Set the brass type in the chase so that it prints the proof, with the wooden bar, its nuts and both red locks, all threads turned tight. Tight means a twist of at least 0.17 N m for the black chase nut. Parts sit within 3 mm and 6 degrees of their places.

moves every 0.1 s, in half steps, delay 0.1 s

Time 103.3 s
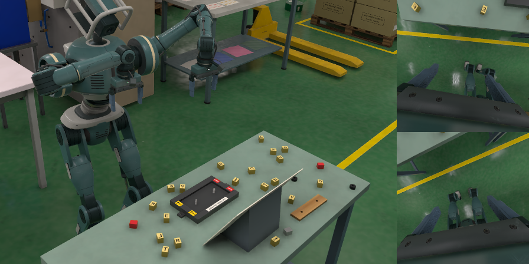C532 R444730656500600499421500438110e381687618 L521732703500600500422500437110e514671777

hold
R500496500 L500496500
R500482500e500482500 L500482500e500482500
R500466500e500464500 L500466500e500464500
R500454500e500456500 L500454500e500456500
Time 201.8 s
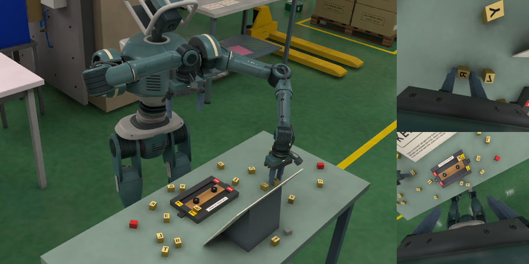C532 R502708608500600499414500449110e435665578 L597794631500600500418500443026e598707699

L500496500
L500482500
L498464499500502500500
L490448495500506500500e505470503
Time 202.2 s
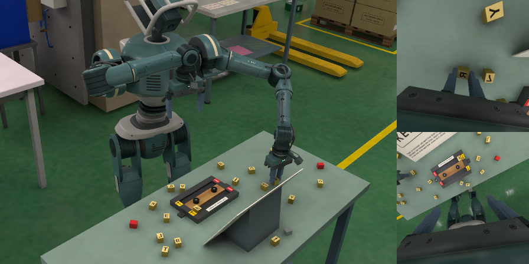C532 R502708608500600500414500449110e435665578 L597792631500600500418500443025e599706700

L477442486500512500500e503474497
L450458467500526500500e498486473
L424482450500540500500
L406496438500550500500
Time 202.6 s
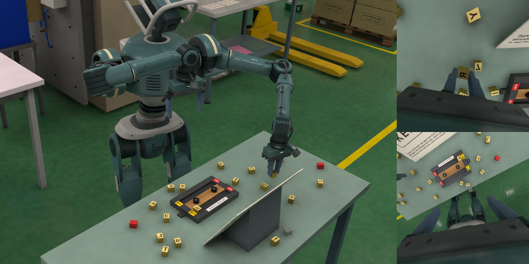C532 R502708609500600499414499449110e435665578 L591782628500600500412500452025e599702698

L396498431500554500500
L391500430498556501500e469506409
L392500432498556501500
L393498430500556500500
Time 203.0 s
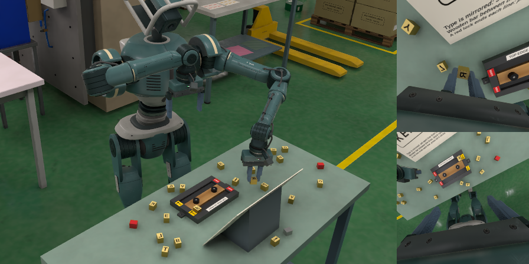C532 R502708608500600499414499449110e435665578 L569781613500600500400500491025e594703680

L393500428500556500500
L393500430498556501500e437506415
L394500432498556501500e427504416
L401498436498552501500e423504423
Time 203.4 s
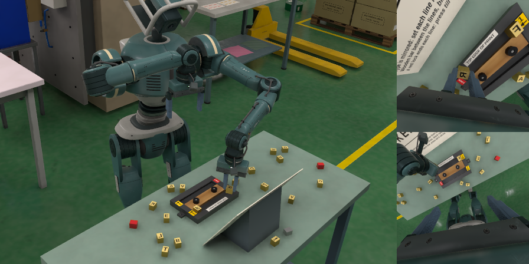C532 R502708608500600499414499449110e435665578 L545781597500600500406500534025e581706660

L409500442498548501500
L432506456498536501500
L453512470500524500500
L477520486500512500500
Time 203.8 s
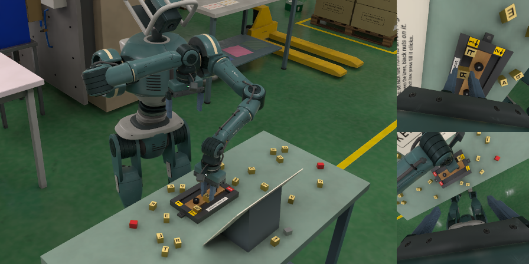C532 R501708608500600499414499449110e435665578 L526782585500600500424500565025e565707646

L494524495
L502518499498500501500
hold
L500502500
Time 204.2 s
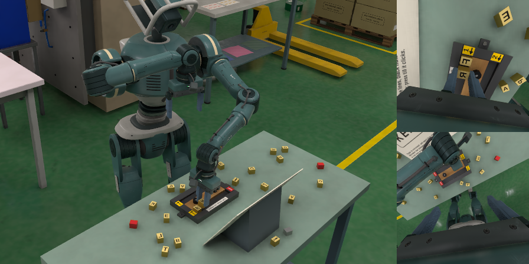C532 R502708608500600499414499449110e435665578 L523786583500600500427500569025e561710644

L500500500
hold
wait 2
L500502500
L498506501499502498500
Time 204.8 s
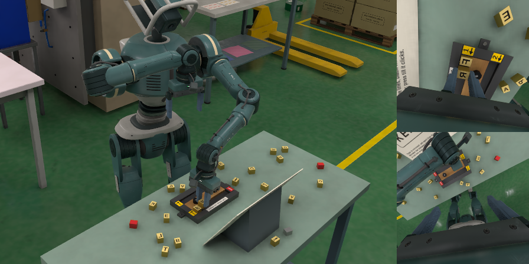C532 R502708608500600500414500449110e435665578 L523786583500600500427500569025e561710644

L498510499
L498510499
L498508499
L495508497
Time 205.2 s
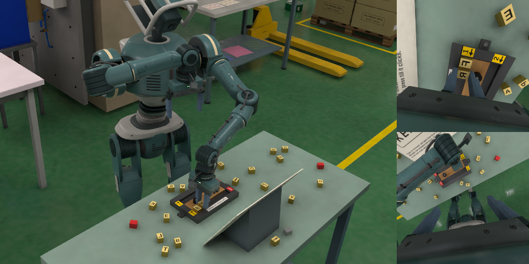C532 R501708608500600500414500449110e435665578 L522789583501600500428501569025e560711644

L495508497
L497508497
L499506498
L498506499
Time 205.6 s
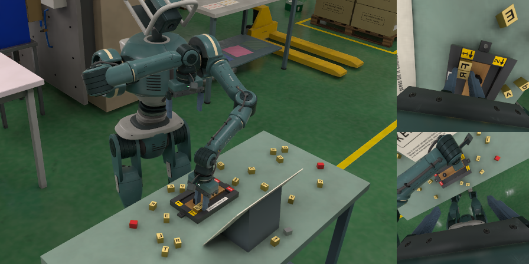C532 R502708608500600500414500449110e435665578 L522790582501600500428501569025e559712644

hold
hold
L500500500500500500500
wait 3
L499500498500500500510
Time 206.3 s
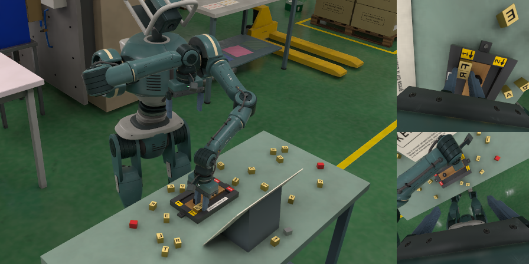C532 R501708608500600500414500449110e435665578 L522791582501600500428501569025e558713644

L499500498500500500503
L496500501500500500505
L495488504501500502500
L497472505501502502500
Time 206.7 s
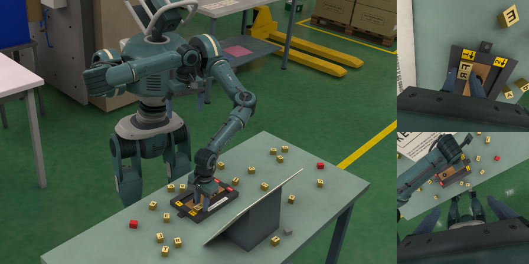C532 R502708608500600500414500449110e435665578 L522791582501600500428501569030e558713643

L484464524502516501500
L473470548502532501500
L459484573501554502500
L447500593502572499500e527488515
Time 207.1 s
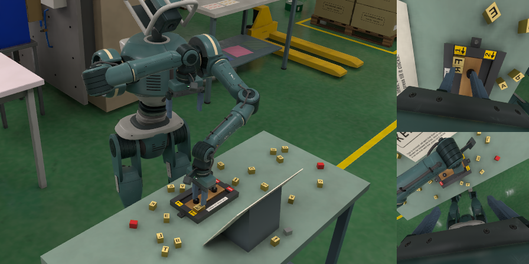C532 R501707609500600499414500449110e435665578 L519785586501600499437501577036e562710645

L444504598502576499500e517490509
L448502591501572502500e512494507
L461502566501554502500
L479502540500532500500
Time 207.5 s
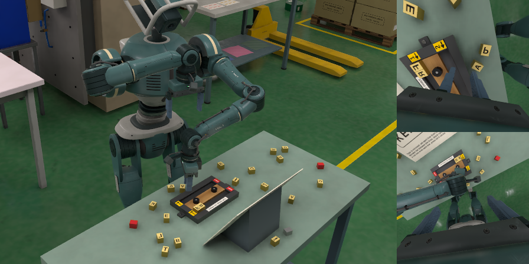C532 R501708608500600500414500449110e435665578 L507785607500600499487501599036e567708647

L489502520502516499500
L495500510502506499500
L497500503500502500500
L498500501
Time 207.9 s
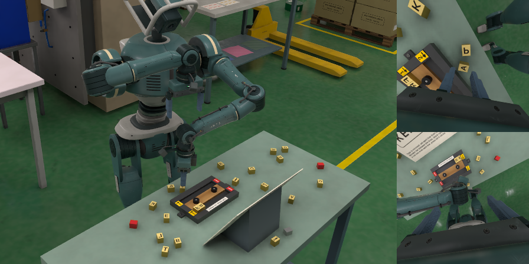C532 R501708608500600500414500449110e435665578 L504785612500600500503500600036e567708647

hold
hold
L499512498500510500500
L499522498500520500500
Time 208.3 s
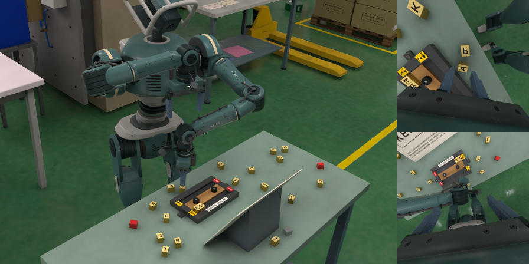C532 R501708608500600500414500449110e435665578 L504786612500600500504500600036e567708647

L500522500500520500500
L500520500500514500500
L499518498
L499516498
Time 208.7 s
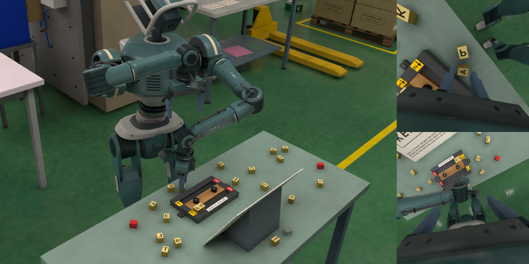C532 R502708608500600499414500449110e435665578 L504791612500600500517500599036e566710647

L500516500
L501514502500500500481
hold
hold
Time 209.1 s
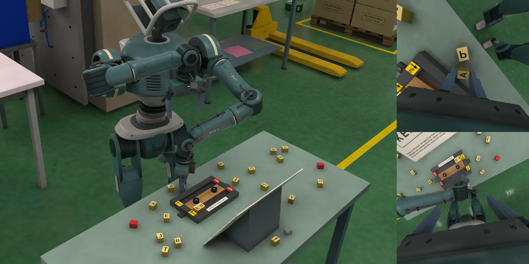C532 R502708608500600500414500449110e435665578 L504794612500600500517500599027e565712647

hold
L499498498
L500486500
L501468498
L507450494500494500500
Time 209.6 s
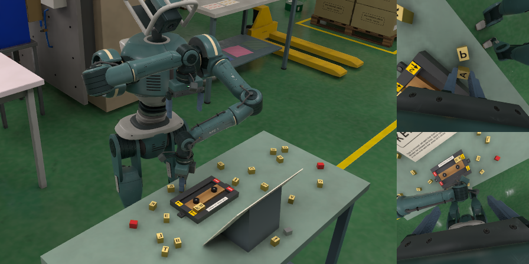C532 R502708608500600500414500449110e435665578 L504792612500600500517500599025e565711647

L512442486500484500500
L528458469500464500500e511476503
L543480449500446500500e507486502
L558492435500430500500e508500506
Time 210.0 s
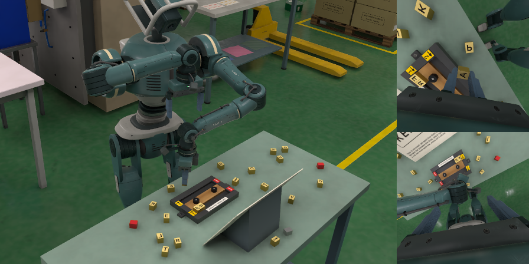C532 R501707608500600499414500449110e435665578 L507782609500600500503500600025e568706648

L564498427501420502500e503504503
L561500432500424500500
L553500440500434500500
L539508455500452500500
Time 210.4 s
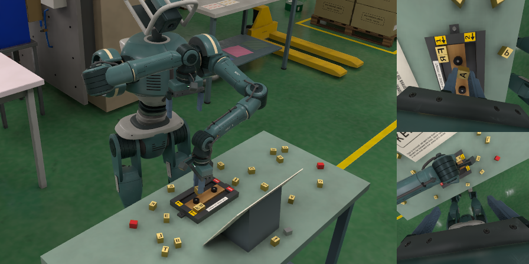C532 R502708608500600499414500449110e435664578 L520781594500600500449500586025e568706648

L524516470500468500500
L512520486499484498500
L503520497
L500516500500500500500
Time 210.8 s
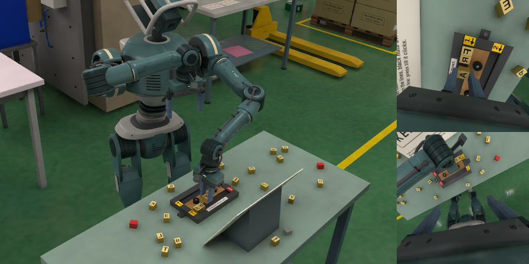C532 R502708608500600500414500449110e435664578 L526784587500600500428500569025e566709647

L500510500
hold
hold
hold
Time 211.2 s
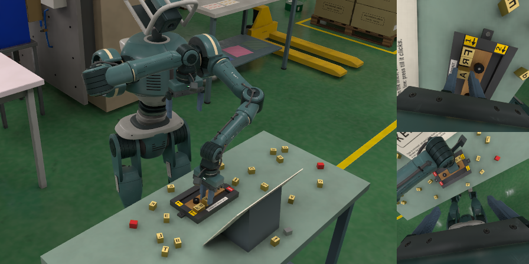C532 R501708608500600500414500449110e435664578 L526787587500600500427500569025e566710647

L499500498
L499504498
L499508498
L499510498
L497510497
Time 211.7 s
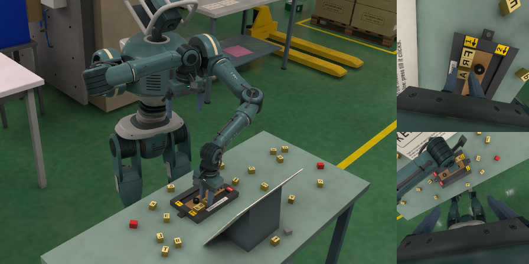C532 R502708608500600500414500449110e435664578 L526788586500600500428500569025e565711647

L495508497
L497510497499500498500
L497510497
L498508499
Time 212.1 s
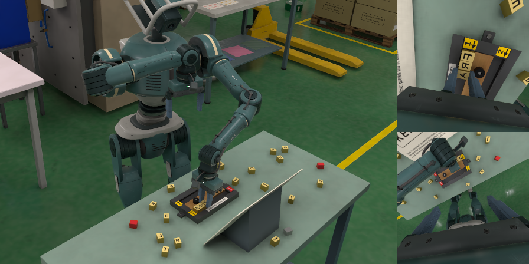C532 R501708608500600500414500449110e435664578 L525790586501600500428500569025e563712646

L499506498
hold
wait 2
L499500498
hold
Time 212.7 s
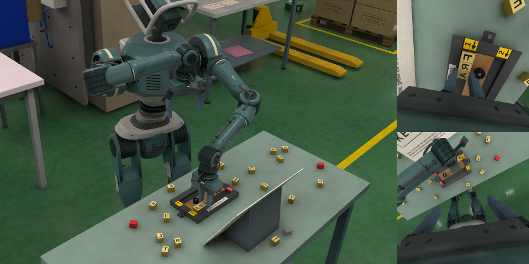C532 R502708608500600499414500449110e435664578 L525791586501600500427500569025e563713646

hold
hold
L500500500
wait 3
L500500500500500500510
L500500500500500500503
L500496500500500500511
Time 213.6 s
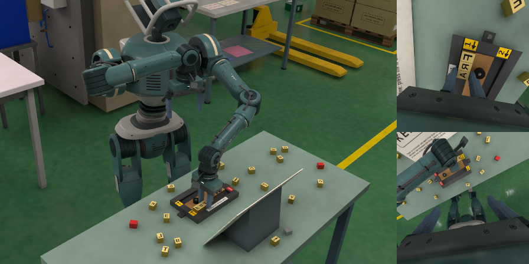C532 R501708608500600500414500449110e435664578 L526790585501600500427501569032e563713646

L499484502
L505470503500496500500
L521470515501486502500
L551478524501472502500
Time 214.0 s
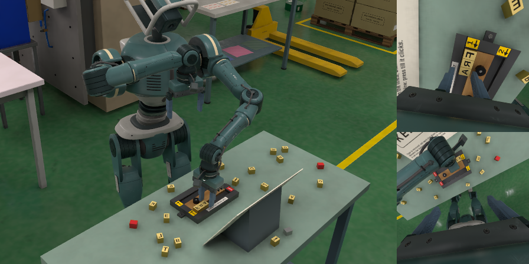C532 R502708608500600500414500449110e435664578 L527787586501600500426501567039e564711647

L589492534500454500500
L613500541500440500500e571490562
L623502549501434502500e569492569
L624500550501432502500e564490575
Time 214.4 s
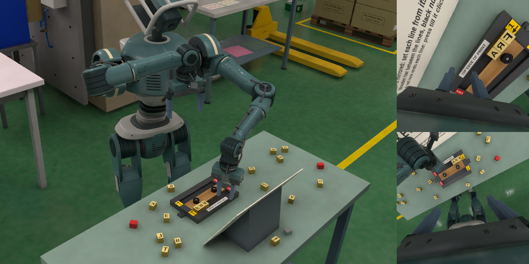C532 R502708608500600500414500449110e435664578 L547785594500600500406501534039e577709657

L626502550500432500500
L627502547502432499500
L625502548502434499500
L625502548500434500500
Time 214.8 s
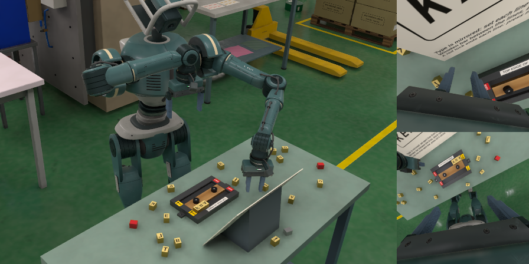C532 R502708608500600500414500449110e435665578 L575785605500600500402500482039e590707673

L628500549500432500500e525490555
L626500550500432500500
L625500548500434500500
L625502548502434499500
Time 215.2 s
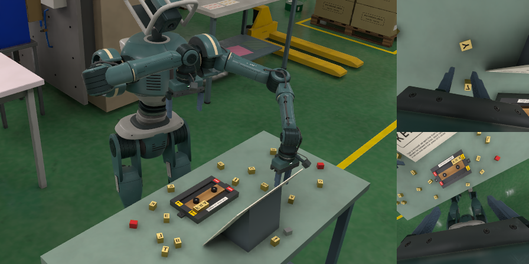C532 R502708608500600500414500449110e435664578 L603785616500600500423499436039e596706686

L627502547502432499500
L625502546500434500500e500502500
L611502544500440500500e497502489
L594500536499450498500e493506477
